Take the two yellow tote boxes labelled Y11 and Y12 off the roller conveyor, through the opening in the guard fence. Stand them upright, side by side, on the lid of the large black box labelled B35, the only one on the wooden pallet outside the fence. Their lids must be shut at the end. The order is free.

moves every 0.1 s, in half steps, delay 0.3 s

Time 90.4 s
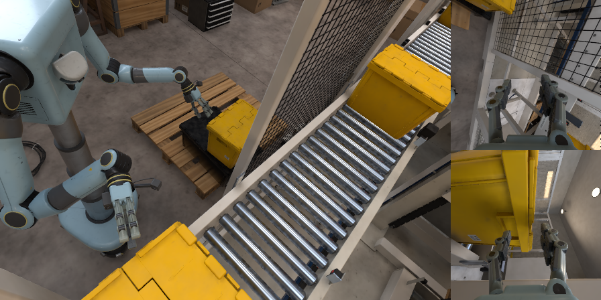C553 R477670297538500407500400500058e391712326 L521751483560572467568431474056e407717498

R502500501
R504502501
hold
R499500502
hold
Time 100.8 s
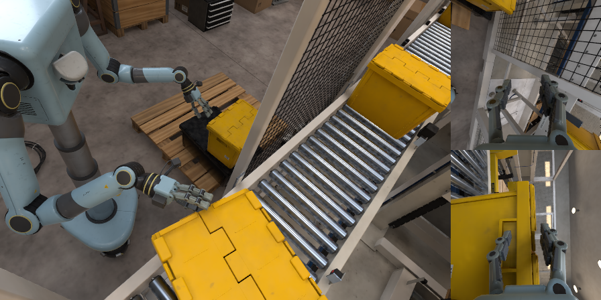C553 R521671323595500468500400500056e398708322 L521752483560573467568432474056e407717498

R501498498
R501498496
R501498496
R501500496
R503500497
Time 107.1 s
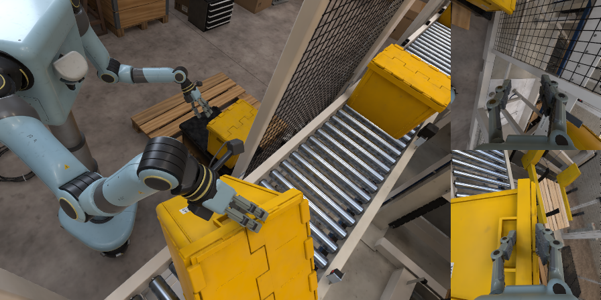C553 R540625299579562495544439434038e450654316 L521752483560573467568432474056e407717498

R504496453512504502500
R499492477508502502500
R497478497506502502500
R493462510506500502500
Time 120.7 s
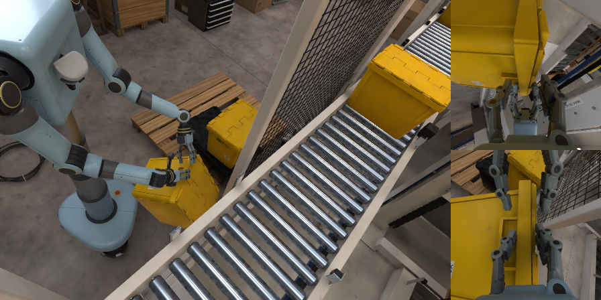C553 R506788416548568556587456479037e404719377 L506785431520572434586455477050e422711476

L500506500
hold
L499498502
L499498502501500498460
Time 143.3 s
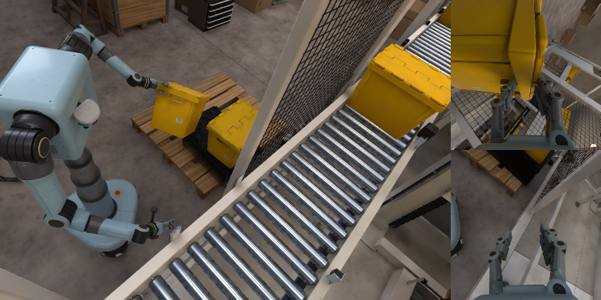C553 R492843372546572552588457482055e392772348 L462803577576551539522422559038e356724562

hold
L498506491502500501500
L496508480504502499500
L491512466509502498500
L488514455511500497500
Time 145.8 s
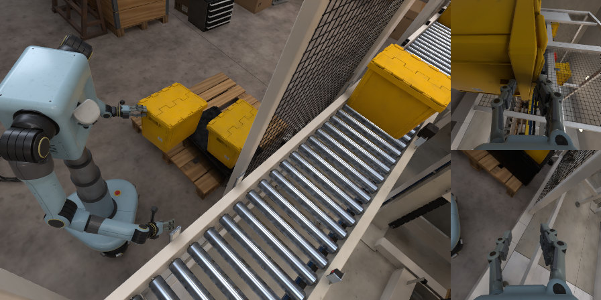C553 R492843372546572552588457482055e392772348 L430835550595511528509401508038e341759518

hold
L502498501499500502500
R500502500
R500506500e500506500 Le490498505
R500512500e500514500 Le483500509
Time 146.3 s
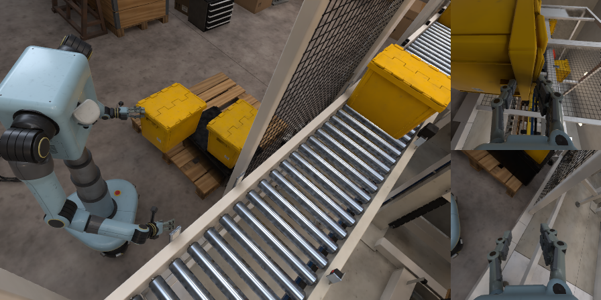C553 R492843372546572552588457482055e392772348 L428838550596509527508400506038e344761516

R500518500e498520499 Le478502510
R500520500e498522499 Le477502514
R500524500e498526499 L501496502e475504515
R498530499e500530500 Le474504517
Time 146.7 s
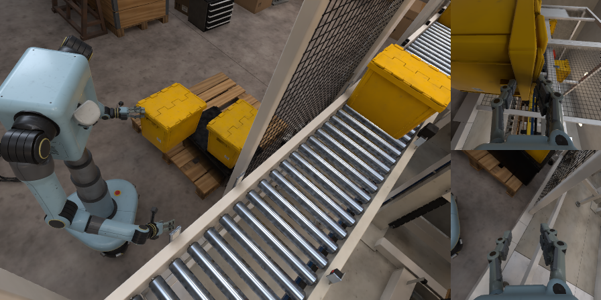C553 R492845372546572552588457482055e392774348 L428838550596509527508400506038e343761517

R500534500e500534500 Le474506517
R500536500e500538500 Le473508519
R500538500e498540499 Le475508522
R498540499e499542498 Le477508522
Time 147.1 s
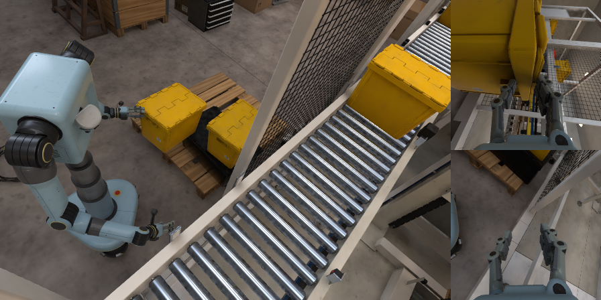C553 R492851372546572552588457482055e392779348 L428838550596510527508401506038e338763519

R501542498e501542498 Le478506525
R501544498e500542500 Le482506526
R500544500e502542501 Le484506526
R498544499e500542500 Le486506527
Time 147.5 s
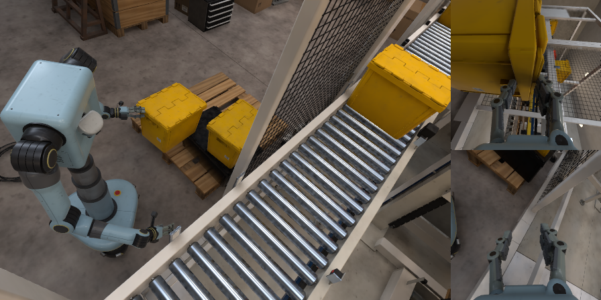C553 R492860372546572552588457482055e392788348 L428838550596510527509401506038e333765523

R500544500e500542500 Le490504528
R500542500e500542500 Le491504529
R500540500e500542500 Le495502530
R498538499e499542498 Le497502530
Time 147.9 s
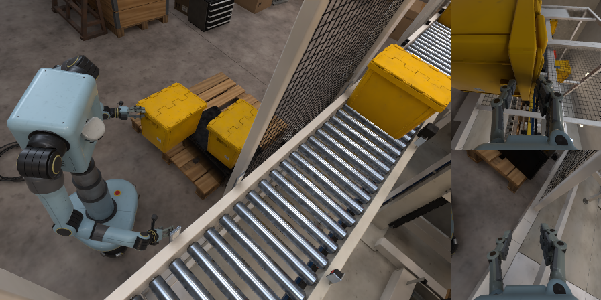C553 R492870372546572552588457482055e392797348 L428838550596510527509401506038e329766529

R501536498e499542498 Le500500534
R501532498e497540497 Le503500532
R500528500e499532498 Le504498528
R498524499e500526500 Le506498523
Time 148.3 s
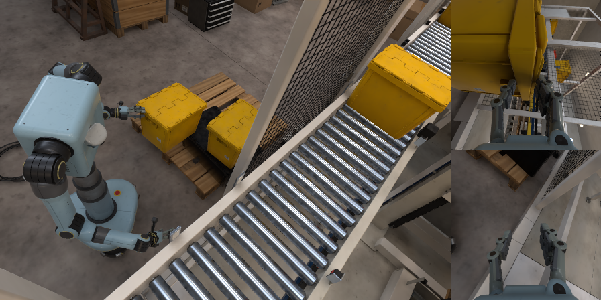C553 R492878372546572552588457482055e392806348 L428838550596510527509401506038e328767535

R500520500e500520500 Le506500516
R500514500e500516500 L501500498
R502510501e500510500
hold
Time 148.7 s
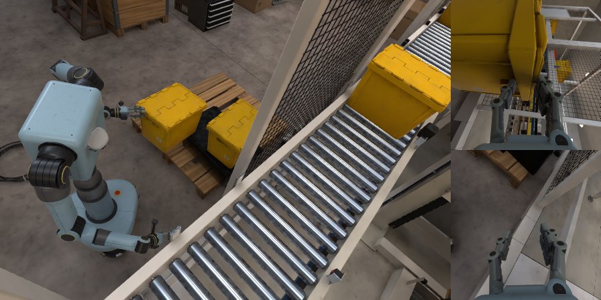C553 R492884372546572552588457482055e391813347 L428838550596510527509401506038e328767541

hold
hold
hold
L498498514500504500500
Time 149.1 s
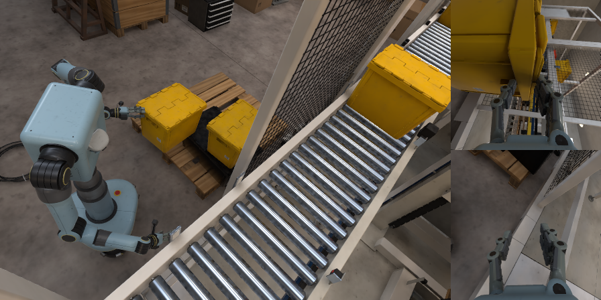C553 R492886372546572552588457482055e391815347 L428838550596510527509401506038e329767542

L493498529500510500500
L486500546501514498500
L483500557501518498500
L485500564502518501500
L495502567502518501500
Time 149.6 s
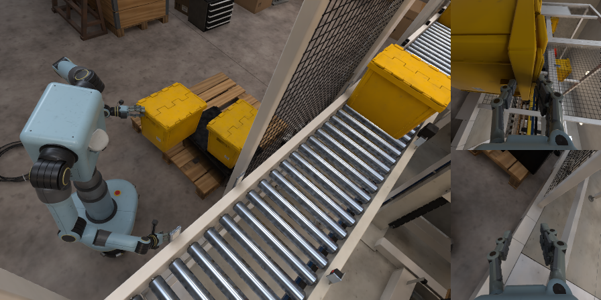C553 R492886372546572552588457482055e391815347 L428838553597510523509401506038e331764546

L508504565504516499500
L522504561504512499500
L540506547504508499500
L555506533504504499500
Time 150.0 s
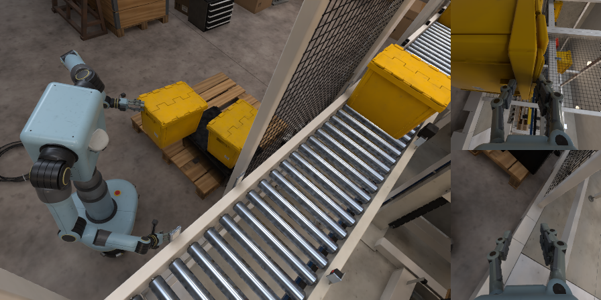C553 R492886372546572552588457482055e392815347 L425839565599509509509401505038e339759555

L565504519504500499500
L568504510504496499500
L568504497504494499500
L564502488504492501500
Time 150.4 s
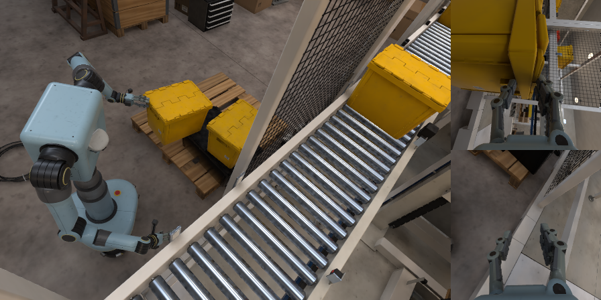C553 R492886372546572552588457482055e391815347 L432840576600508501508400503038e345764557

L551500478504490501500
L537498474502490499500
L524498474502492499500
L518496480502496501500
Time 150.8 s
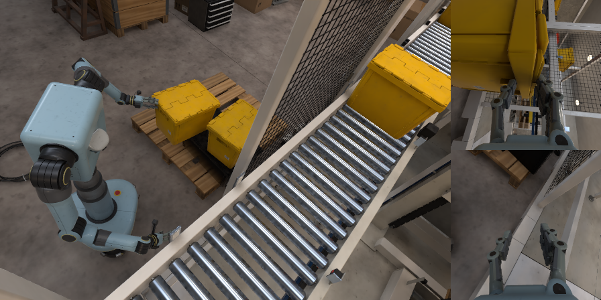C553 R492886372546572552588457482055e391815347 L447842576600508506508400502038e349771555

L508496488502498499500
hold
hold
hold
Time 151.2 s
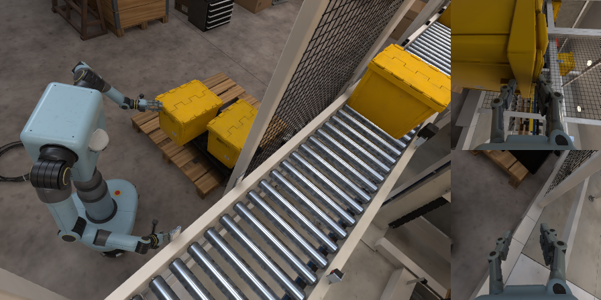C553 R492886372546572552588457482055e391815347 L453842572599508512508400502038e349774553

hold
hold
L502494499
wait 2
L500496500
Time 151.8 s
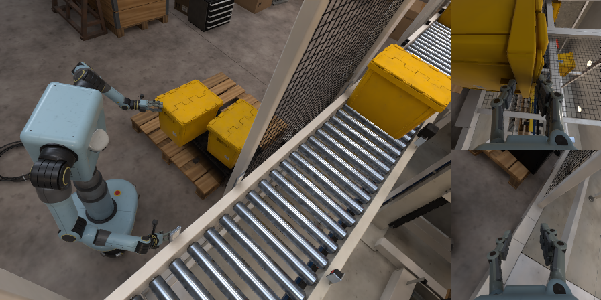C553 R492886372546572552588457482055e391815347 L454842571599508513508400502038e349775553

hold
L501498498
L498506493505500497500
L495514488508500494500
L495516488510500495500
L497514489511500493500
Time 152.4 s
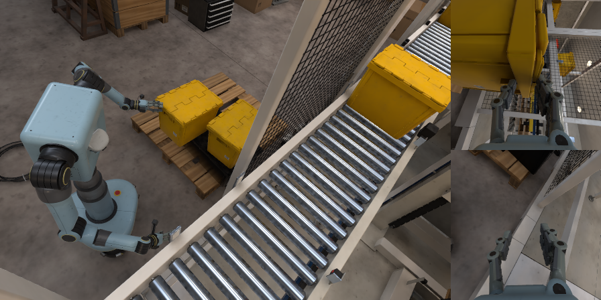C553 R492886372546572552588457482055e391815347 L454842571599508513507400502038e349775553

L501514490509500492500
L505514491508498494500
L509514490507494498500
L513514491504492499500
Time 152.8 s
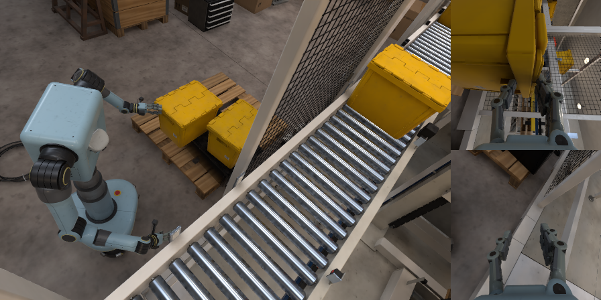C553 R492886372546572552588457482055e391815347 L453846568599503513504400497038e348781547

L517512491502490501500
L517508491501488502500
L514506489501488502500
L511506491499492504500
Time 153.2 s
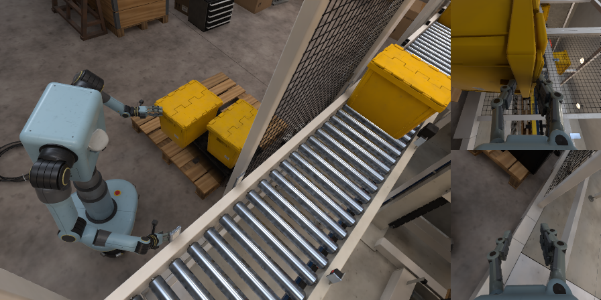C553 R492886372546572552588457482055e391815347 L455848566599499517500400494038e348787542

L506506495499496504500
L502506499
hold
hold
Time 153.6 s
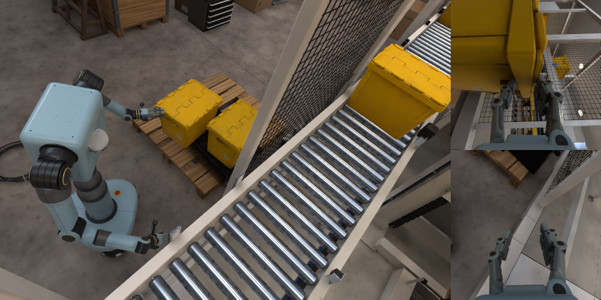C553 R492886372546572552588457482055e392815347 L458848564597498525500400494038e348791538

L505496506
L512486510
L517482513498502508500
L517480513500502508500
L516478515502502509500
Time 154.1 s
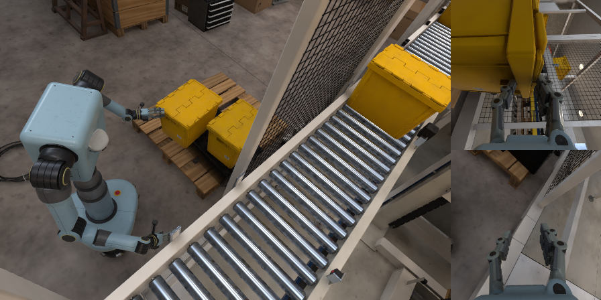C553 R492886372546572552588457482055e391815347 L458847564597499525501400494038e349791539

L515480513503502511500
L510486509
L505490506503502505500
L501496504
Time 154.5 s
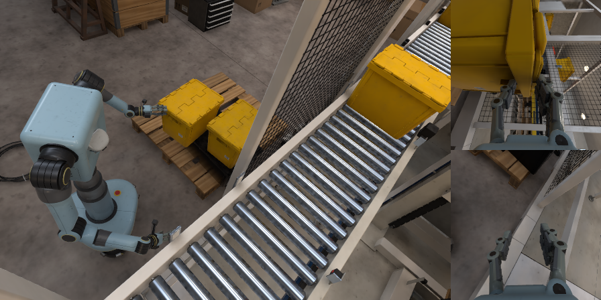C553 R492886372546572552588457482055e391815347 L462844567597505524506400497038e350785545

L501496502
hold
hold
hold
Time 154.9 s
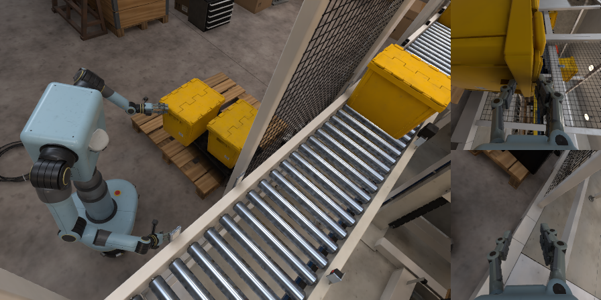C553 R492886372546572552588457482055e391815347 L463842569597508522509400497038e351781549

L501498504
L499498510504502501500
L498498512
L498498512504502501500
L497498510504502501500
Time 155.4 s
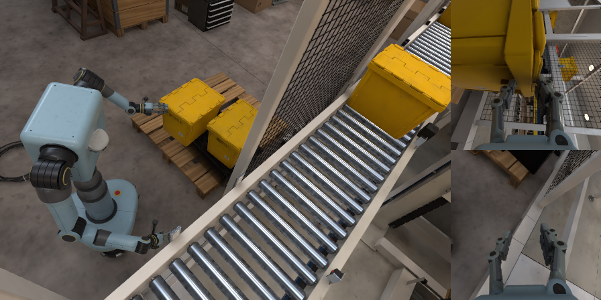C553 R492886372546572552588457482055e391815347 L463842569597508522509400497038e351781549

L498498512504502501500
L498498512504502501500
L500498513504504501500
L501498511
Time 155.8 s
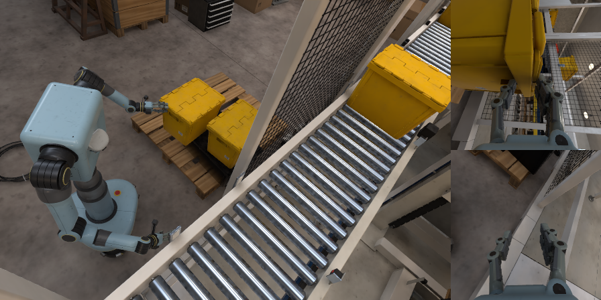C553 R492886372546572552588457482055e391815347 L462842571598508520509400497038e352780550

L500496513504502501500
L498496512504502501500
L499498510504504501500
L499498510
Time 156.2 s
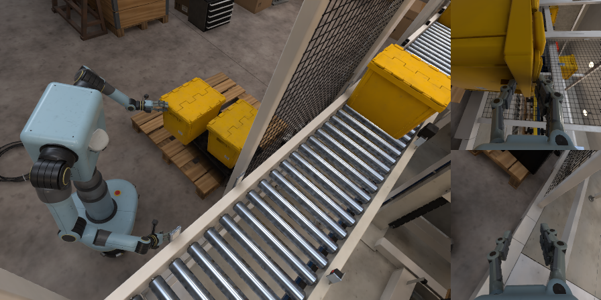C553 R492886372546572552588457482055e391815347 L462842574598508518508400497038e353779551

L500498513504502501500
L500498513504502501500
L501498511504502501500
L499498510504502501500
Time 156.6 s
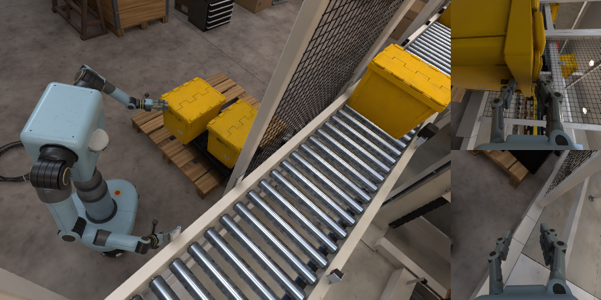C553 R492886372546572552588457482055e391815347 L462842576598508516508400497038e353778552

L499498510504502501500
L500498513504502501500
L502498513504504501500
L503498511
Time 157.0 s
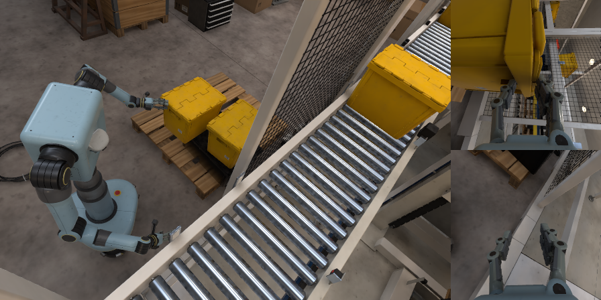C553 R492886372546572552588457482055e391815347 L462842578599508514508400497038e355778553

L503498511504502501500
L503496511
L503498511504502501500
L503498511
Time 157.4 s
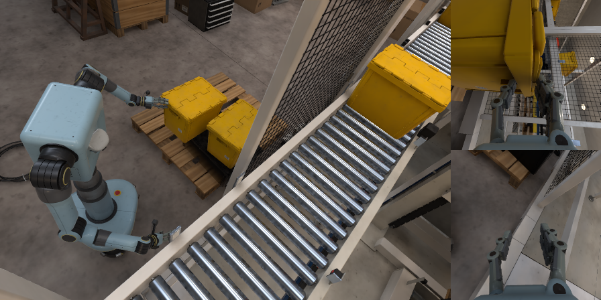C553 R492886372546572552588457482055e391815347 L462842581599508511508400497038e356778554

L503498511504502501500
L505496512
L505498510504502501500
L505498510504502501500
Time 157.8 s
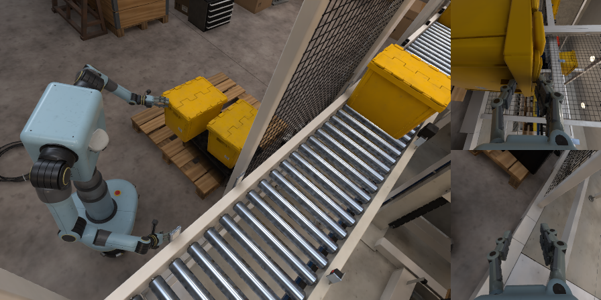C553 R492886372546572552588457482055e391815347 L462842583599508510508400497038e357778554

L504498507504502501500
hold
hold
hold
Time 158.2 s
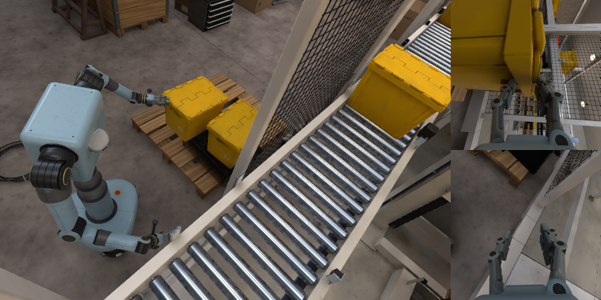C553 R492886372546572552588457482055e391815347 L463842586599508508508400496038e359779554

R499502498 L502496501
R498510499e498510499 Le498492512
R498520499e498520499 L500494500e498488520
R498528499e498528499 L500496500e501486525
R501530498e501532498 Le505482531
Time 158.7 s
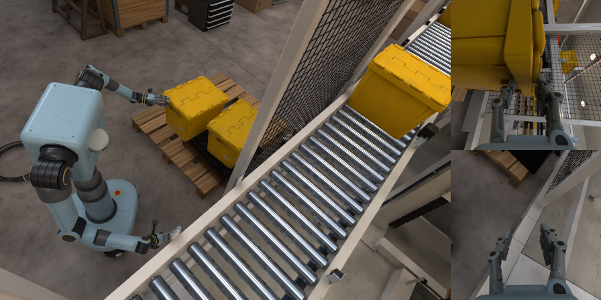C553 R492886372546572552588457482055e392815347 L463842586599508507508400496038e359779555

R501534498e501538498 L500496500e511478533
R500534500e499538498 Le517474534
R500532500e498534499 Le522474532
R500526500e500528500 L501498498e524476526
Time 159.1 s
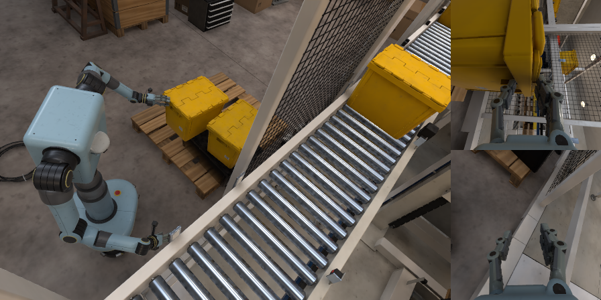C553 R492892372546572552588457482055e391821347 L464842586599508508508400497038e359777559

R501518498e501520498 Le518486516
Re501510498 L500498500
hold
R500500500
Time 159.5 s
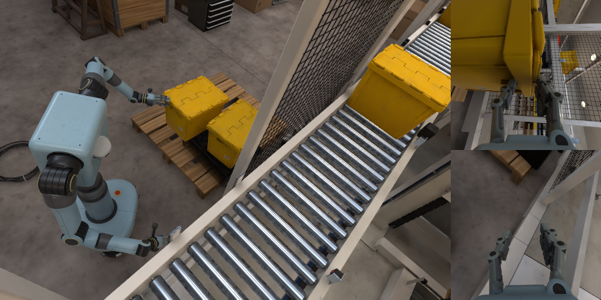C553 R492899372546572552588457482055e391828347 L463842586599508508508400496038e363772565

hold
hold
L501498502
L503496511504502501500
L505494525505506504500
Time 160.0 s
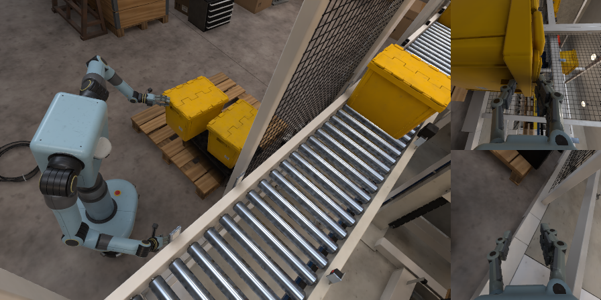C553 R492900372546572552588457482055e391829346 L463842586599508507508400496038e364771566

L510494536505508504500
L514496544506510502500
L520498544504508501500
L528498540506506502500
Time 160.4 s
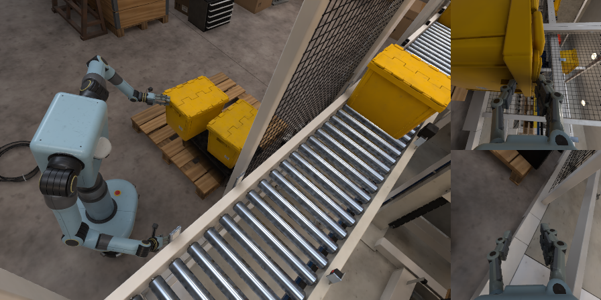C553 R492900372546572552588457482055e391829346 L464841589599509505509400496038e365771567

L535498531
L539498522
L536498513
L532498505
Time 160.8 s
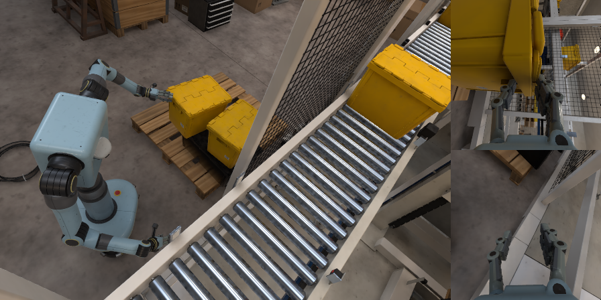C553 R492900372546572552588457482055e391829347 L468841597600509498509401495038e368777565

L525498499504496501500
L520496497
L509496497
hold
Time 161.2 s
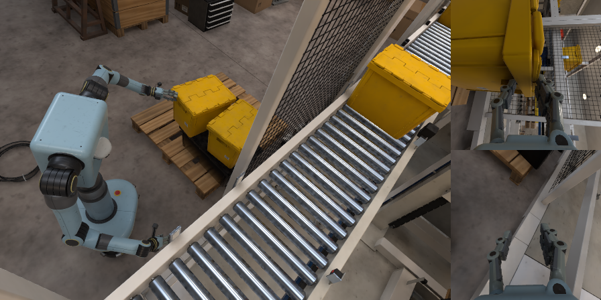C553 R492900372546572552588457482055e391829347 L476841600600510498509401494038e371784563

hold
hold
L508496494506498502500
L514496488506496502500
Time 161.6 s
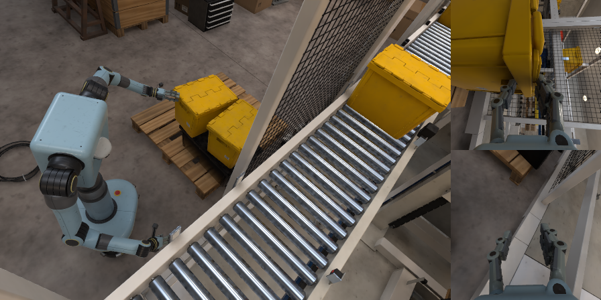C553 R492900372546572552588457482055e391829347 L478841600600510500510401494038e372785563

L521498479506492502500
L524500474504490501500
L531500467502490499500
L532500464502490499500
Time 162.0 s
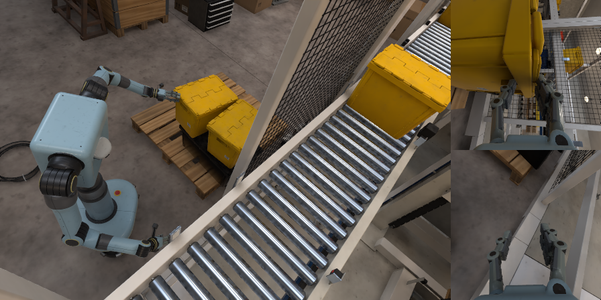C553 R492900372546572552588457482055e391829347 L480841598599510502510401493038e372785563

L530498463502490499500
L525500464502490499500
L520502466501490496500
L513504470502492494500
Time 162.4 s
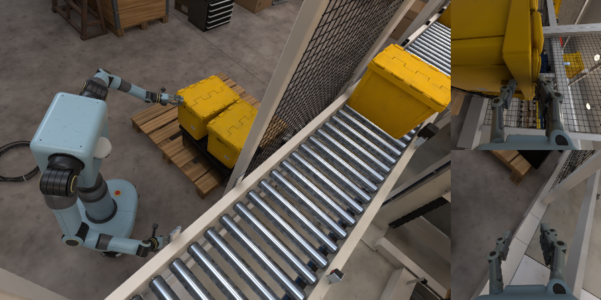C553 R492900372546572552588457482055e391829347 L487842591599509511510401493038e371788561

L506504479502498494500
L500502485502500492500
L497502491502500492500
L498502493
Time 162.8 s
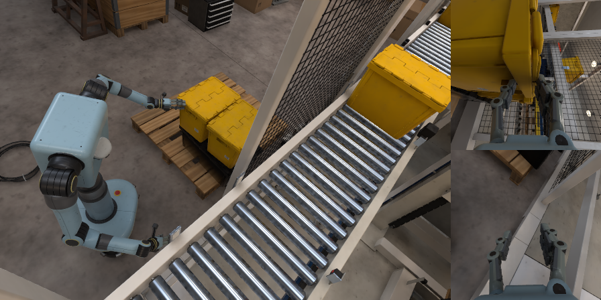C553 R492900372546572552588457482055e391829347 L491844585598508518509401494038e371794557

L497498495
L499496498
hold
L499494498499500496500
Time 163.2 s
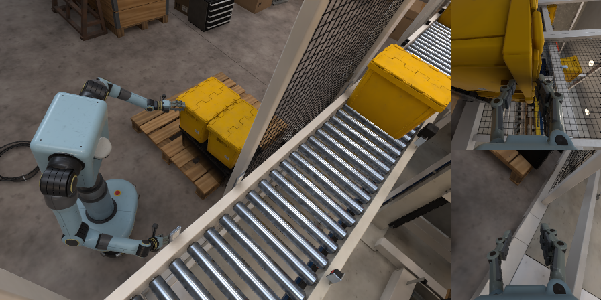C553 R492900372546572552588457482055e391829347 L490846583598505518506400493038e370798554

hold
hold
hold
hold
L497500497
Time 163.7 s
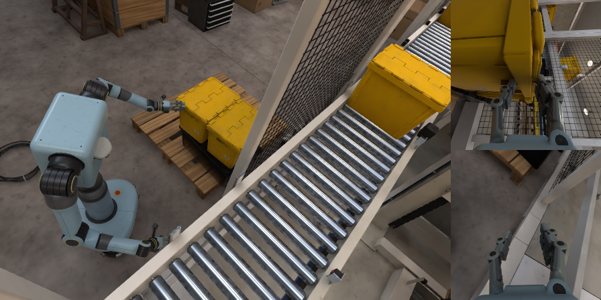C553 R492900372546572552588457482055e391829346 L490846583598504518506400494038e370798554

L497502497
L497502497
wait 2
L500496500
hold
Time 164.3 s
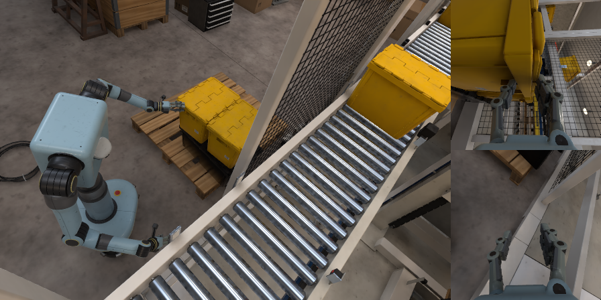C553 R492900372546572552588457482055e391829347 L490846583598504518505400493038e370799553

hold
hold
L500496500501500498500
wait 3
L500498500500500500518
hold
hold
L498502499
L496502499
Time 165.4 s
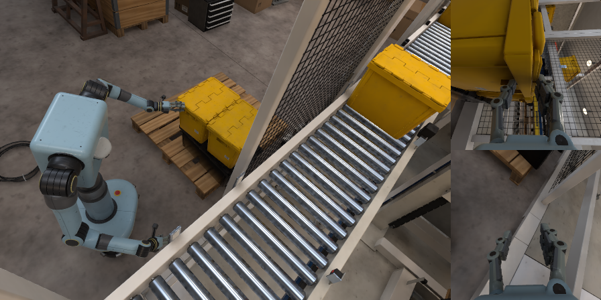C553 R492900372546572552588457482055e391829347 L490846583598504518505400494040e370799553

L488502492
L475502486
L461500478
L450496471
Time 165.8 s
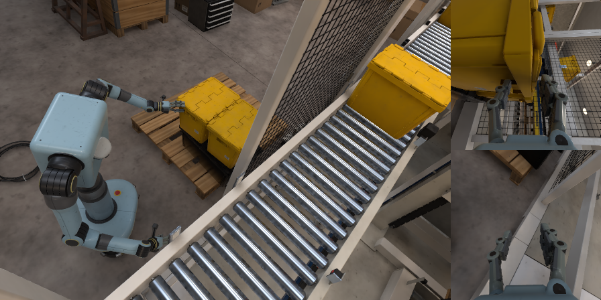C553 R492900372546572552588457482055e391829347 L490846583598504518505400493056e370799553

L442492464
L436484462
L438478463
L445474467499500498500
